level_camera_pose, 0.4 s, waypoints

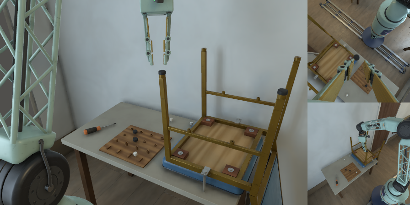R 2 272 927, -2 97 -22, -100 -2 1, 38. Base. Camera 803, -2 44 90, 100 6 0
R501568482498597478400498501038 B500500500

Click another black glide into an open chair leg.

R490582500497598482402494483038
